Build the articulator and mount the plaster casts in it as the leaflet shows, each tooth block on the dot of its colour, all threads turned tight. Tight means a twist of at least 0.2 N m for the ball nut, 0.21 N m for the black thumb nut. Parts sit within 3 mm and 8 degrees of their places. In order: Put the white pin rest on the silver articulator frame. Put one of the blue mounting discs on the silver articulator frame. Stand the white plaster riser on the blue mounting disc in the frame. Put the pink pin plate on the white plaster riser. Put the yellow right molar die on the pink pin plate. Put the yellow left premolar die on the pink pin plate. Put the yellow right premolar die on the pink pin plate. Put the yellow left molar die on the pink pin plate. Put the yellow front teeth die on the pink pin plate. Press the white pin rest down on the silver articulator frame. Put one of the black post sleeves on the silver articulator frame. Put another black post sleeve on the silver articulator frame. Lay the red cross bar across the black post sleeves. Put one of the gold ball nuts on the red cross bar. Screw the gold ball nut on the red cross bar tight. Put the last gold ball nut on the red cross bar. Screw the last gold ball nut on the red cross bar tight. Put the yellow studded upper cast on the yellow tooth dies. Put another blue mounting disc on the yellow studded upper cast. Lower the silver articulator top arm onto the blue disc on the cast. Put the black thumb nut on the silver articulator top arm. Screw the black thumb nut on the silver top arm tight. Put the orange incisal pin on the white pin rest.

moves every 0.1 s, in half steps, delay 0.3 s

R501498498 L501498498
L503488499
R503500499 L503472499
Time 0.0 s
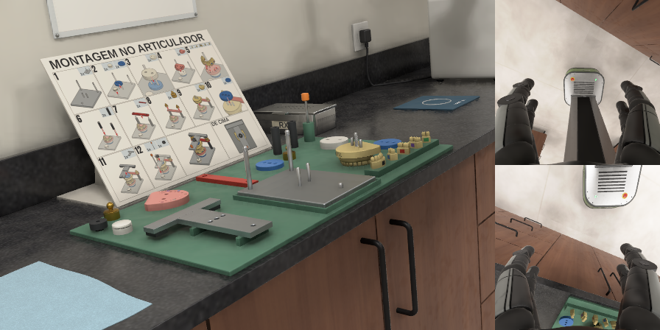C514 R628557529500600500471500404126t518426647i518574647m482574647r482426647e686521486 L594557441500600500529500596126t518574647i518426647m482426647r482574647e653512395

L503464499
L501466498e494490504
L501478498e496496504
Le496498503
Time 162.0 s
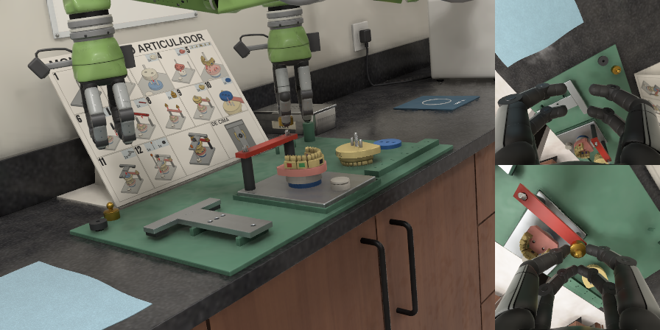C514 R513549527500600500495500600019t519484646i518519646m482506646r482494646e590496513 L446542474500600500468500595029t518523631i518478630m482478631r482523631e519490450

hold
hold
R504498502
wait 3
R504506500
R504512500498500499500
R504516502
R502514501
R503510499
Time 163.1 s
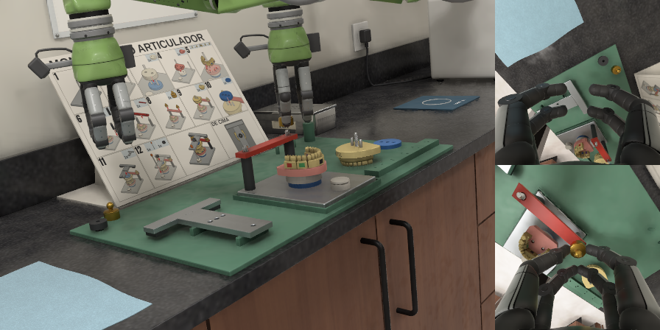C514 R514551527500600500496500600019t519484646i518519646m482506646r482494646e590497513 L446542474500600500468500595029t518523631i518478630m482478631r482523631e519490450

hold
hold
Ri500488496
R504500502500502500500t500512495i500485494m500485492r500515492
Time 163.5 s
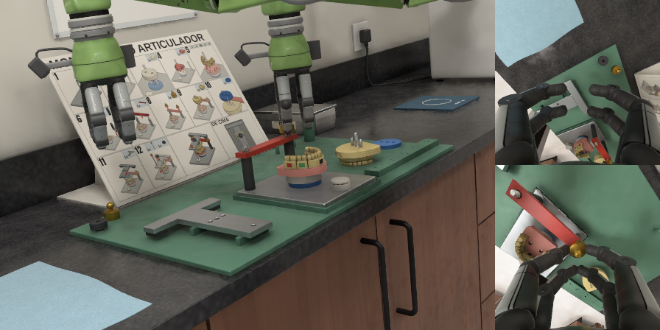C514 R513553527500600499496501600019t519483646i518518646m482506646r482494646e589498513 L446542474500600500468500595029t518523631i518478630m482478631r482523631e519490450

R504500500500516500500t500519491i500474488m500475485r500525485
R504500497500530500500t500524488i500468483m500469479r500531479
R503500495500536500500
R503500495500538500500t500524488i500468484
R503500495500538500500
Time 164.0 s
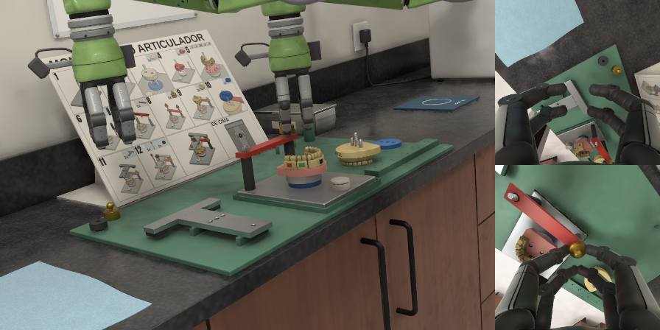C514 R513553527500600499503501600018t519484646i518518646m482505645r482495645e589498513 L446542474500600500468500595029t518523631i518478630m482478631r482523631e519490450

R502500496500536500500
R504500497500524500500
Rt500519492i500475489m500476486r500524486
Rt500507498i500491497m500491496r500509496
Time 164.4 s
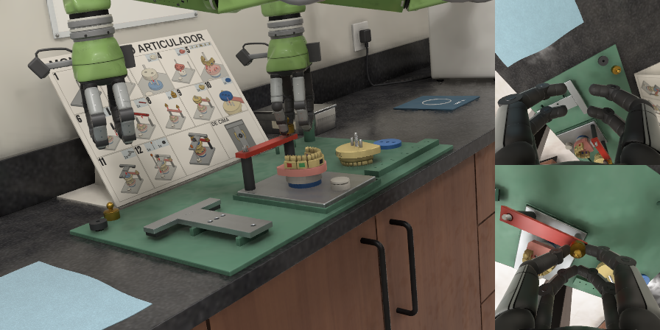C514 R513553525500600499530501595017t519484646i518518645m482505645r482495645e589499513 L446542474500600500468500595029t518523631i518478630m482478631r482523631e519490450

Rt500499500i500501500m500501500r500499500
Rt500499500i500501500m500501500r500499500
Rt500499500i500502500m500501500r500499500
Rt500499500i500502500m500502500r500498500
Rt500495500i500506500m500507500r500493500
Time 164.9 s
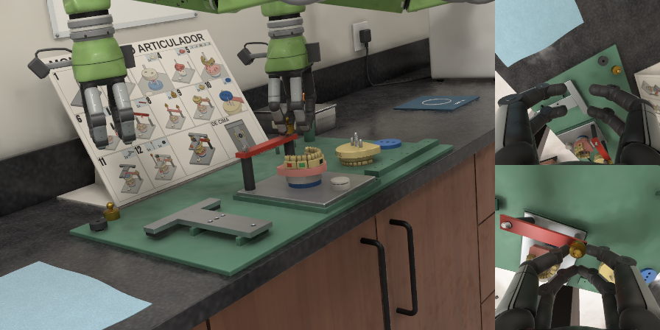C514 R513553525500600499537501593021t519482646i518519646m482506646r482493646e589500513 L446542474500600500468500595029t518523631i518478630m482478631r482523631e519490450

Rt500491499i500507500m500515500r500485500
Rt500493500i500505501m500514501
Rt500498500i500501501m500511501r500490501
Rt500502501i500498501r500495501
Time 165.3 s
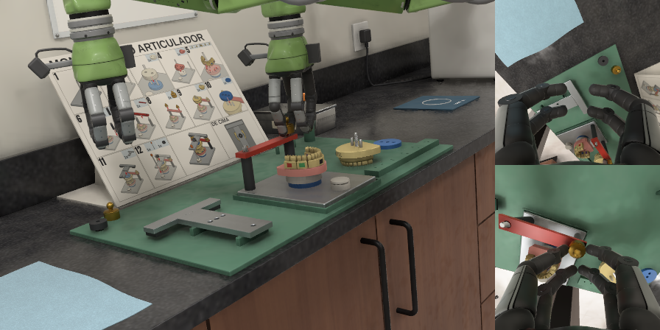C514 R513553525500600499537501593025t519480647i518521646m482509646r482491646e589500513 L446542474500600500468500595029t518523631i518478630m482478631r482523631e519490450

R502496501500494500500i500498500
R499494502500488500500
R496496504500480500500r500499500
R493498505500472500500
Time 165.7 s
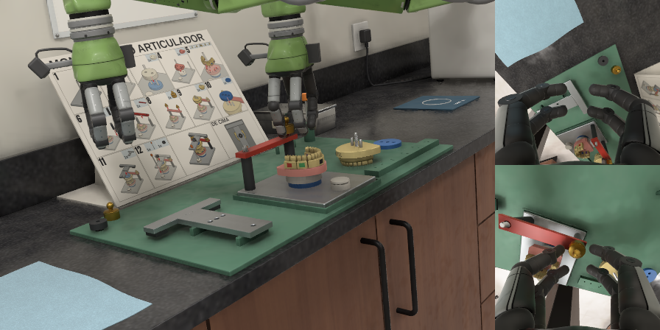C514 R513553525500600499536501593034t519475647i518525647m482523647r482477647e589500513 L446542474500600500468500595029t518523631i518478630m482478631r482523631e519490450

R490498506502466501500
R490496506501464503500
R494498504499468502500
R496498504500476500500
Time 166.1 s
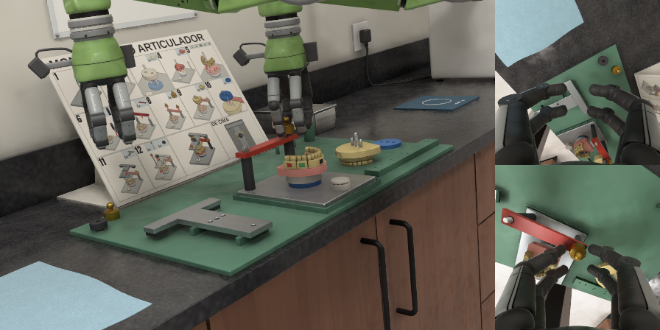C514 R511553526501600499520500598032t519476647i518524647m482523647r482476647e587498513 L446542474500600500468500595029t518523631i518478630m482478631r482523631e519490450

R498498504502484501500
R499498502502482501500t500504500i500497500m500497500r500504500
R500498500499456502500t500506500i500495500m500495500r500506500
R503498499499434502500t500506500i500495500m500495500
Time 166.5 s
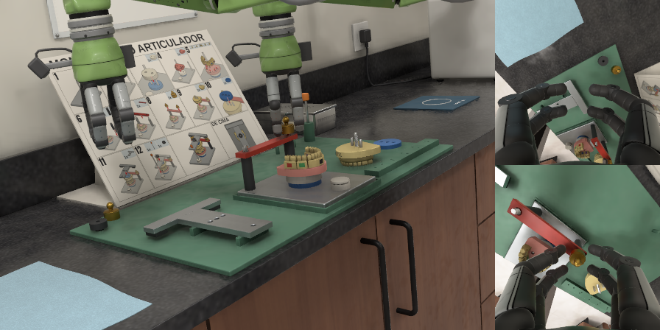C514 R509553527500600500499500600032t519476647i518524647m482523647r482476647e586496514 L446542474500600500468500595029t518523631i518478630m482478631r482523631e519490450

R504498500500450500500t500505500i500495500m500495500r500505500
R504498500500480500500t500504499i500496499m500495499r500505499
Rt500509497i500489496m500488496r500512496
Rt500503500i500498500m500498500r500503500
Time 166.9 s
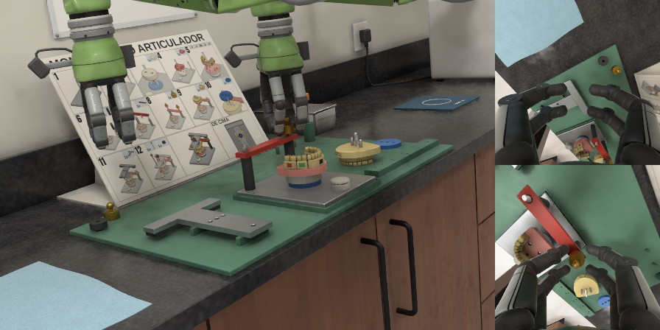C514 R509553527499600500466500594022t519481647i518520647m482519647r482481647e586495514 L446542474500600500468500595029t518523631i518478630m482478631r482523631e519490450

Rt500504501i500497501m500497501r500503501
Rt500502501i500500502m500499502r500501502
Rt500504500i500497501m500497501r500504501
Rt500505500i500496500m500495500r500505500
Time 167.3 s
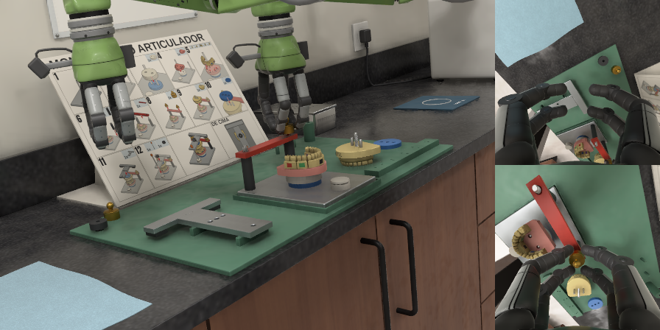C514 R509553527500600500463500593009t519488646i518513645m482512645r482489645e586495514 L446542474500600500468500595029t518523631i518478630m482478631r482523631e519490450

Rt500505500i500495500m500495500r500506500
Rt499500500i500495500m500495500
Ri500495500m500496500
Rt500500499i500497500m500498500
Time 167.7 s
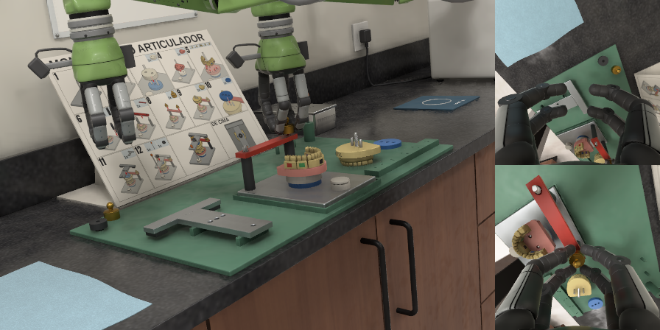C514 R509553527500600500463500593003t519492647i518511647m482509647r482491647e586495514 L446542474500600500468500595029t518523631i518478630m482478631r482523631e519490450

Rt500511495i500487493m500486493r500515492
Rt500520490i500476485m500474484r500528483
Rt500525486i500468478m500466477r500535476
R504498500t500517491i500476486m500475485r500527484
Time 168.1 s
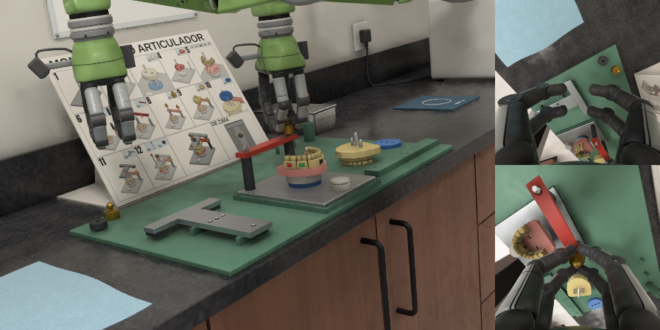C514 R509553527500600500463500593000t519491647i518507647m482507647r482493648e586495514 L446542474500600500468500595029t518523631i518478630m482478631r482523631e519490450

R504500500500508500500i500478487m500476486r500525485
R504500500500546500500i500477487
R504500500500588500500i500477486m500475485r500526484
R503500499500610500500t499518490i500475484m500473483r500528482
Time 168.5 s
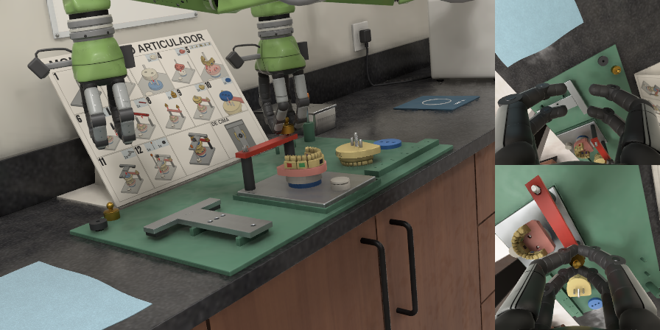C514 R509553527500600500465500594000t519496645i518506646m482505646r482495646e586495514 L446542474500600500468500595029t518523631i518478630m482478631r482523631e519490450

R503500499500614500500t499520489i500472482m500470481r500531480
R503498499500616500500t499520488i500471481m500468478r500533478
R503498499500616500500
R503498499500616500500r500533477
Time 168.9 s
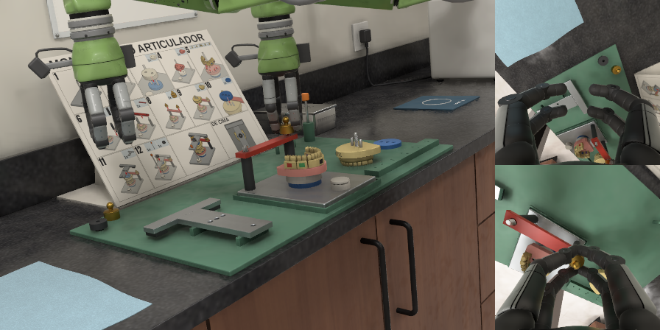C514 R509553527500600500535500594000t519498645i518504645m482505646r482496646e585498514 L446542475500600500468500595029t518523631i518478630m482478631r482523631e519490450

R502498501502614501500t500521487m500467478 Le499490502
R502498501502614501500
R502498501500616500500
R501498503500616500500
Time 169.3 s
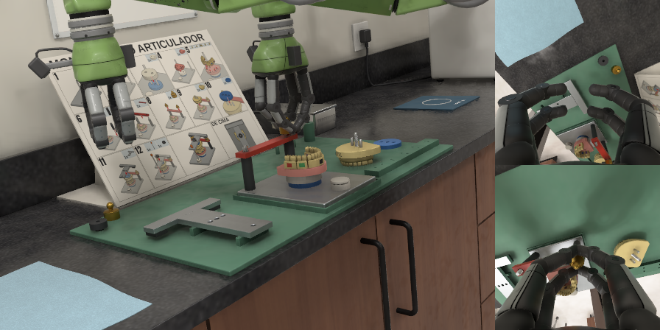C514 R509553527500600500589500546000t519497645i518504644m482505646r482496646e585501514 L446542474500600500468500595029t518523631i518478630m482478631r482523631e519490450

R501498503500614500500
R501498503500614500500
R504498502500616500500r500532478
R504498502500616500500
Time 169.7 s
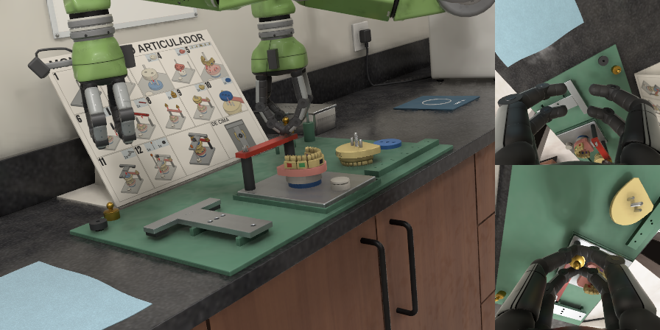C514 R509553527500600500594500465000t519497645i518503644m482503645r482497645e584504514 L446542474500600500468500595029t518523631i518478630m482478631r482523631e519489450

R504498502500616500500
R504498502500614500500r500531479
R504498502500614500500
R504498502500614500500
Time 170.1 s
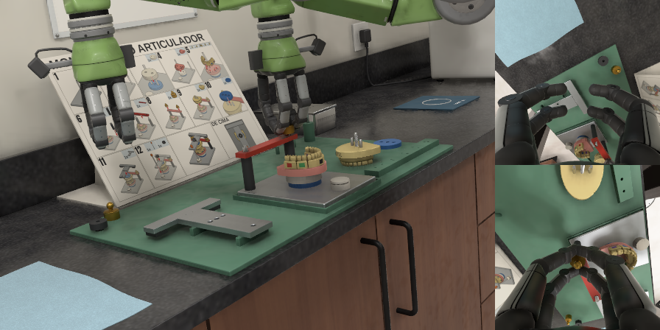C514 R509553527500600500526500403000t519496646i518502644m482505646r482498645e584508514 L446542474500600500468500595029t518523631i518478630m482478631r482523631e519489450

R504498502500616500500
R504498502500616500500m500466477
R503498499500614500500
R502498501500614500500
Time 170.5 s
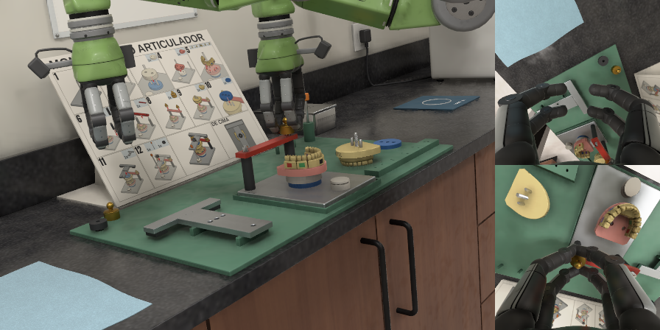C514 R509553527500600500455500411000t519496646i518502643m482506647r482498645e583509514 L446542474500600500468500595029t518523631i518478630m482478631r482523631e519489450

R502498501500614500500t499524485
R504498502500614500500r500532478
R504498502500616500500
R504498502499616502500
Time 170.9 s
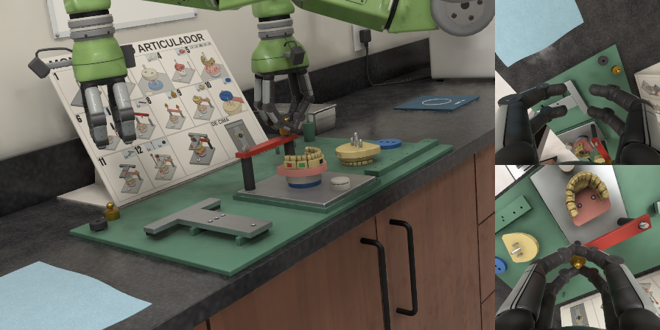C514 R509553527500600500401500484000t519494647i518502643m482507647r482497645e583512514 L446542474500600500468500595029t518523631i518478630m482478631r482523631e519489450

R504498502499606502500i500474483m500466477r500531479
R504498502500568500500t499518489i500482489m500475484r500522486
R504496502500526500500t499502496i500500499m500494495r500503496
Rt499492499i500513503m500508499r500488501
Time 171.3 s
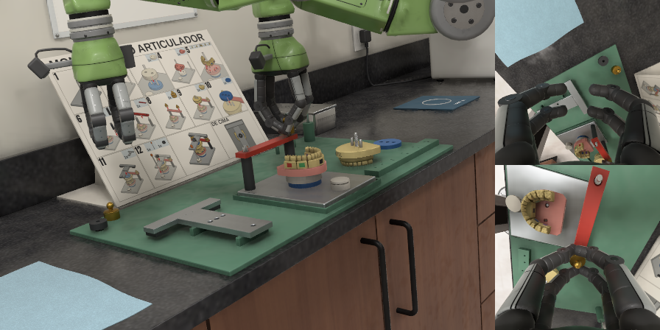C514 R509553527500600500416500554000t519493647i518502643m482506647r482497645e582513514 L446542474500600500468500595029t518523631i518478630m482478631r482523631e519489450

Rt499491500i500515504m500510500r500487501
hold
R504498500500500500500i500509502m500505501r500493501
R503498499500492500500t500499500i500503500
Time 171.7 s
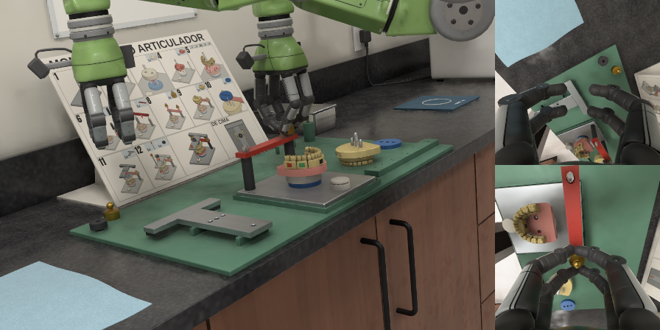C514 R509553527500600500428500570006t518487646i518509645m482511646r482490646e582513514 L446542474500600500468500595029t518523631i518478630m482478631r482523631e519489450

R503498499500454500500i500501500r500499500
R503498499500412500500
R504498500500390500500
R504498500500386500500
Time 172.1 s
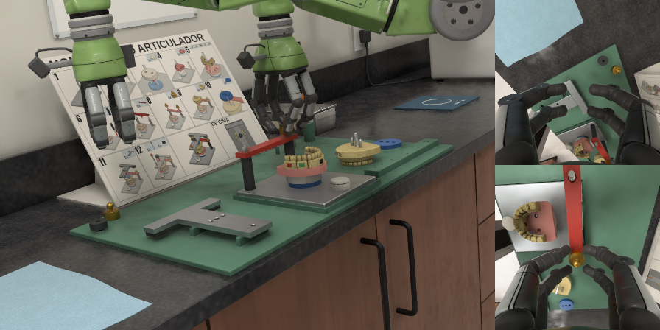C514 R509553527500600500420500560018t518483647i518517647m482516646r482483646e582513514 L446542474500600500468500595029t518523631i518478630m482478631r482523631e519489450

R504498500500384500500
R504498500500384500500
R504498500500384500500
R504498500502386501500
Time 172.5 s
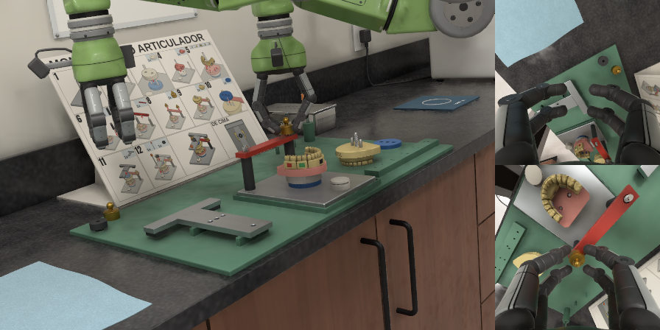C514 R509553527500600500402500482017t518483647i518517647m482516646r482483646e582512514 L446542474500600500468500595029t518523631i518478630m482478631r482523631e519489450

R503500499500386500500
R503498499500386500500
R504498500500386500500
R504498500500386500500
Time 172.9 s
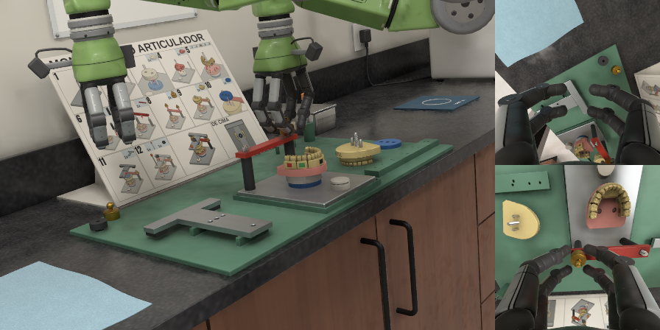C514 R509553527500600500439500421017t518483647i518517647m482516646r482483646e583510514 L446542474500600500468500595029t518523631i518478630m482478631r482523631e519489450

R504498500500386500500
R504498500500384500500
R503498499499384502500
R503498499500386500500
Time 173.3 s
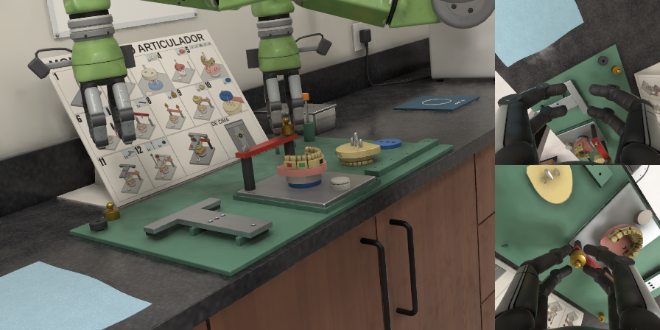C514 R509553527500600500518500402017t518483647i518517647m482516646r482483646e583508514 L446542474500600500468500595029t518523631i518478630m482478631r482523631e519489450

R504498502502386501500
R504498500499386502500
R504500500500386500500
R503498499500384500500
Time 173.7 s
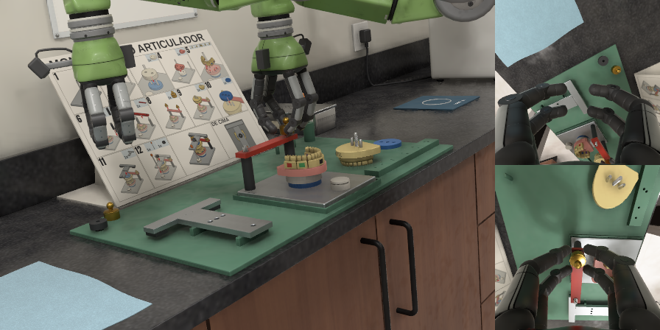C514 R509553527500600500585500447017t518483647i518517647m482516646r482483646e584506514 L446542474500600500468500595029t518523631i518478630m482478631r482523631e519489450

R503498499500386500500
R504498502499386502500
R504498500499386502500
R504498502502386501500
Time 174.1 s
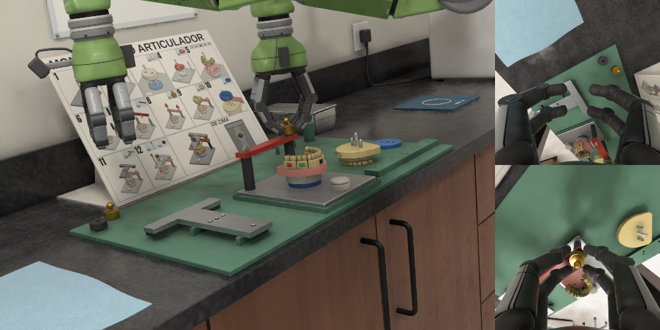C514 R509553527500600500596500528017t518483647i518517647m482516646r482483646e584503514 L446542474500600500468500595029t518523631i518478630m482478631r482523631e519489450

R503498499502386501500
R504498500500386500500t500503500i500497500m500498500r500502500
R504498500500384500500t500505500i500495500m500495500r500504500
R504498500500392500500t500505500i500495500r500504500
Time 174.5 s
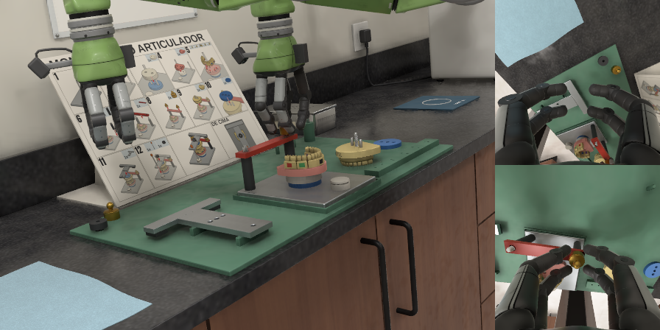C514 R509553527500600500534500594017t518483647i518517647m482516646r482483646e585499514 L446542474500600500468500595029t518523631i518478630m482478631r482523631e519489450

R502498501500432500500t500505500i500495500m500495500r500504500
Rt500505500i500495500m500495500r500504500
R503498499499496502500t500505500i500495500m500495500r500504500
R504498500t500505500i500495500m500495500r500505500
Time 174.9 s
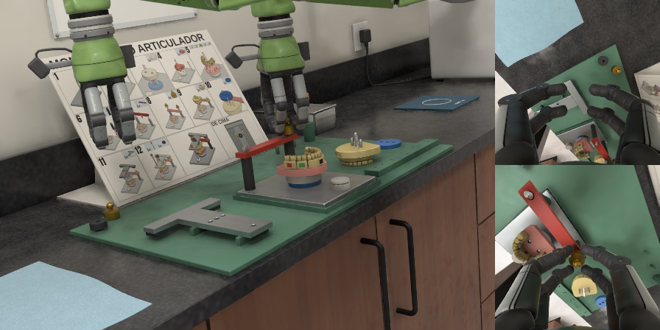C514 R509553527500600500465500594007t518489647i518512647m482512647r482487646e585496514 L446542474500600500468500595029t518523631i518478630m482478631r482523631e519489450

Rt500504500i500495500m500495500r500505500
Rr500505500
Rt500505498i500493497m500494498r500505498
R504500500500524500500t500511495i500486493m500487493r500513494
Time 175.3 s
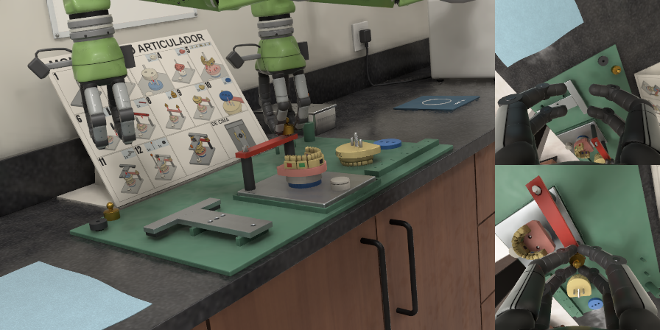C514 R509553527499600500463500593000t518493647i518508647m482507647r482491647e586496514 L446542474500600500468500595029t518523631i518478630m482478631r482523631e519489450

R504500500500568500500t500513494i500482491m500483491r500516492
R504498502500600500500t500515493i500480490m500481490r500518491
R502498501500610500500t500517491i500477487m500478488r500521488
R502498501500610500500t500519490i500474485m500475486r500524486
R504498500500610500500t500521488i500472483m500472483r500527484
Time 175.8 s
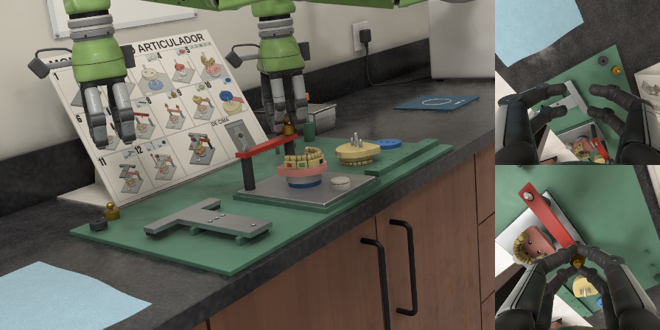C514 R509553527499600500494500600000t518495647i518505647m482505646r482494646e586498514 L446542474500600500468500595029t518523631i518478630m482478631r482523631e519489450

R504498500500610500500t500523486i500469479m500469480r500530481
R502498501500612500500t500525484i500466476m500467477r500532478
R502498501500612500500
R502496501500612500500i500466477
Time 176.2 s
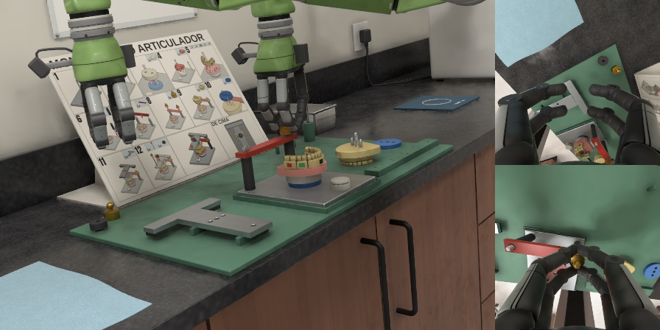C514 R509553527500600500560500580000t519495647i518505646m482504646r482494646e585500514 L446542474500600500468500595029t518523631i518478630m482478631r482523631e519489450

R502496501500610500500r500530480
R504496502500610500500
R504496502502612501500
R504498502502612501500
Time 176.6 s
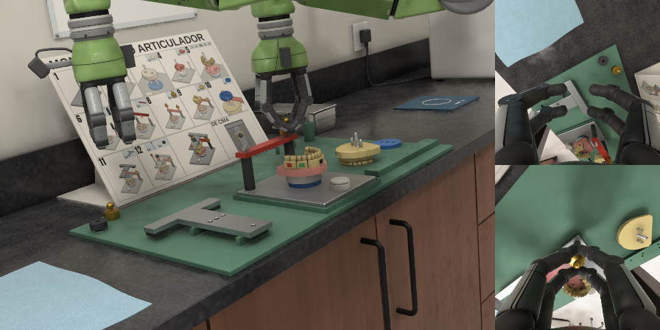C514 R509553527500600500600500502000t519496646i518505646m482504646r482496645e584504514 L446542474500600500468500595029t518523631i518478630m482478631r482523631e519489450

R504498502500610500500
R504498502499610502500
R504498502500612500500
R504498502500612500500
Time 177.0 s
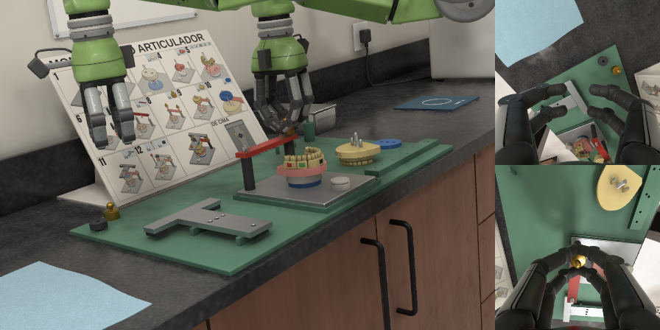C514 R509553527500600500570500429000t519496646i518505646m482504646r482497644e584507514 L446542474500600500468500595029t518523631i518478630m482478631r482523631e519489450

R504498502500610500500
R504498500500610500500
R504498500500610500500
R504498500500612500500
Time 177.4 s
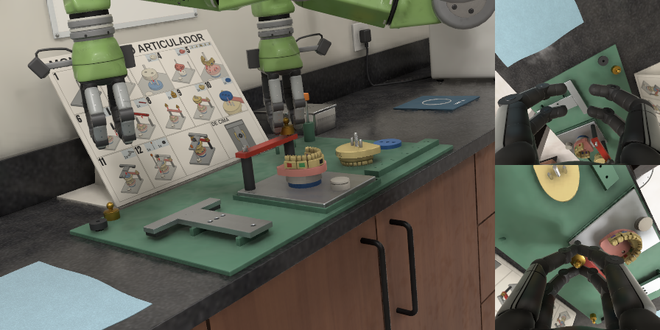C514 R509553527500600500497500400000t519496646i518505646m482506647r482497645e583509514 L446542474500600500468500595029t518523631i518478630m482478631r482523631e519489450

R504498500499612502500
R502498501499612502500
R502498501500610500500
R504498502498610499500
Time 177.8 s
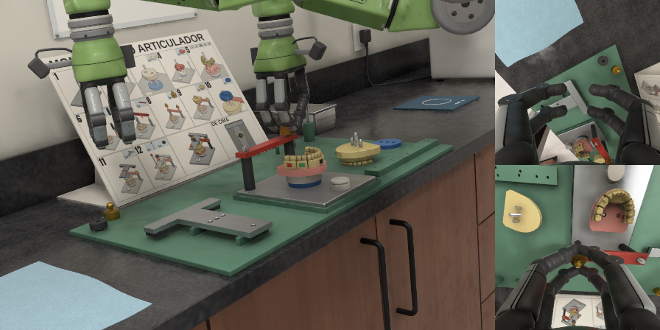C514 R509553527500600500425500433000t519496646i518505646m482506647r482497645e583511514 L446542474500600500468500595029t518523631i518478630m482478631r482523631e519489450

R504498502499610502500
R502498501500612500500t499524485
R504498502500612500500
R504498502500610500500
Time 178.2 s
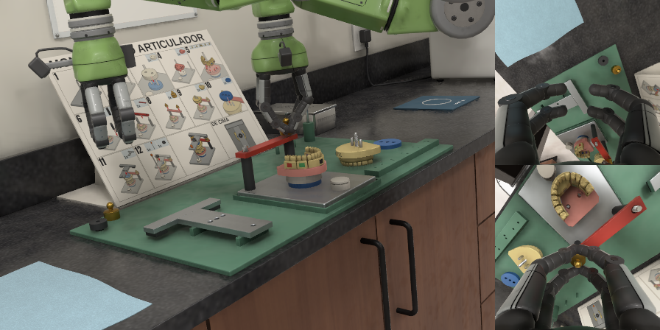C514 R509553527500600500400500497000t519496646i518505646m482506647r482497645e582512514 L446542474500600500468500595029t518523631i518478630m482478631r482523631e519489450

R504498500500586500500t500521487i500470480m500468479r500526483
R504498500500544500500t500509494i500485491m500484490r500511493
Rt500494499i500504498m500503498r500493500
Rt500488500i500511500m500510499r500487502
